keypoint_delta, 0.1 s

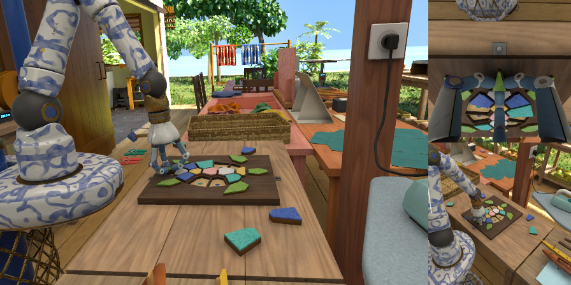R -142 322 812, 10 100 0, 57 -6 82, 15, tips 0 -17 132, 13 8 132, -12 7 132. Base. Camera 348, -1 28 96, 100 4 0

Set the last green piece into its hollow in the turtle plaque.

R501502500508500512491501488t500503497i494495496m506497497 B500500500
